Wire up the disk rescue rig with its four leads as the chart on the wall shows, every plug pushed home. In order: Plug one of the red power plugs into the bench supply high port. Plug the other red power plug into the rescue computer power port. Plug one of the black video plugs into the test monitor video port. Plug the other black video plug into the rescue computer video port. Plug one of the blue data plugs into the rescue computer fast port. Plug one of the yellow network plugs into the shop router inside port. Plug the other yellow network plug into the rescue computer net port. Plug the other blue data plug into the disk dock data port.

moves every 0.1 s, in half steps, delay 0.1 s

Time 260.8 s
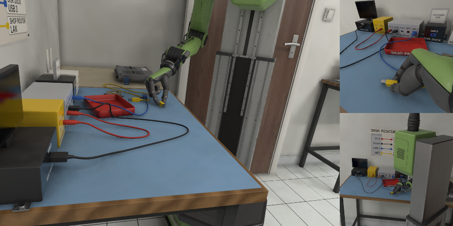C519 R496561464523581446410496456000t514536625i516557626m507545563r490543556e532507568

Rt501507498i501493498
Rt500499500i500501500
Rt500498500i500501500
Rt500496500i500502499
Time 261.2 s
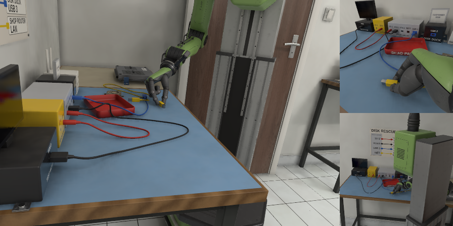C519 R496561464523581446410496456002t515535625i516559626m507545563r490543556e532507568

Rt500495500i500503499
Rt500494500i499504499m500498503r500499504
Rt500494500m500499503r500498506
Ri499501500m500499507r500497507
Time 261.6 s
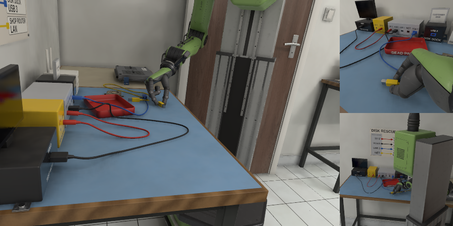C519 R496561464523581446410496456006t515532624i515562625m507544565r490542558e532507568

Rm500500506r500499506
Rm500500504r500500504
Rt499498501m500500502
Rm500500502r500500501
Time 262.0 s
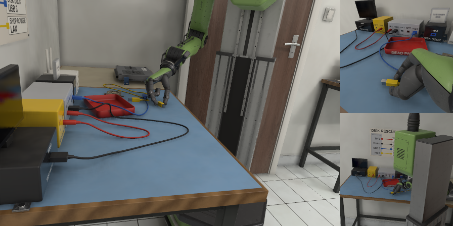C519 R496561464523581446410496456009t516529624i515563625m507543571r490540565e532507568

Rt499500500i500498500m499500504r500500501
R500486500t500502499
R500470500t501515495i502485495m500501500r500500499
R492472491514500501500t503529489i505473488m500500497r500500497
R483488483532500501500t500497501i500501501m500500501r500500501
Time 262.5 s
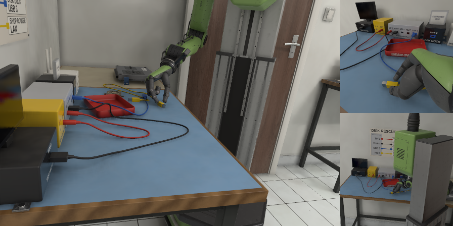C519 R496558464523581447410496456003t515533623i516559625m506543574r490540566e532506569

R485500484529500501500t500493503i499507503m500500501r500500501
R493506492t500494502i499505502m500500499r500500499
R500510500t499498501i499502501m500500501r500500501
R502510501500500500500t500511497i501490497m500500499r500500499
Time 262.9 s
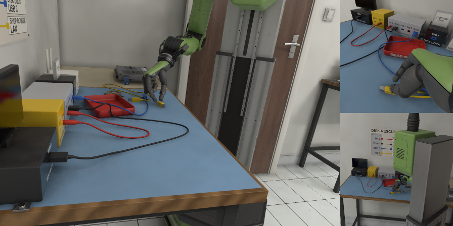C519 R493558462523589461410504456001t516535624i516557625m506544573r490540565e529509562

R502508501t500501500i499500500m500500501r500500501
Rt499498501i499505501r500500501
Rt498494502i499507502m500500501
Rt498493502
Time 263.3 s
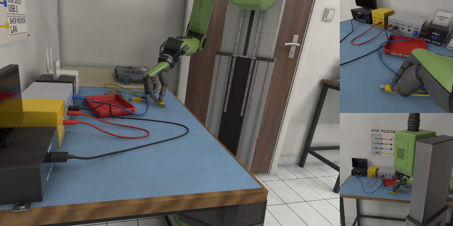C519 R494558462523589460410504456000t517539623i516556624m506544574r490540565e530509562

Rt498493502
Rt497493502
Rt497493503
Rt496492502
Rt496492502
R502506504
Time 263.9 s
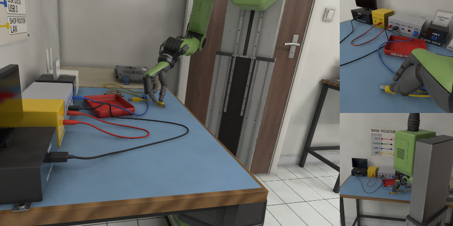C519 R494558462523589460410503456000t516536624i516559625m506544574r490540566e530509562

R505506506
R508506509501498498500t496492501
R508504509
R508498506t499501500
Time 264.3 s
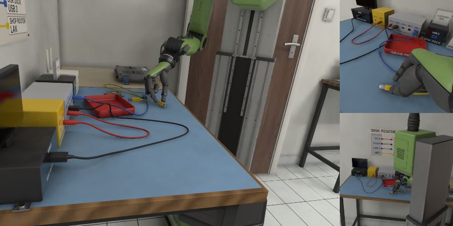C519 R495558463523589461410504456007t514530626i516559625m506544574r490540566e531509563

R508500506t501504499
R508500503t502505499
Rt502504499
hold
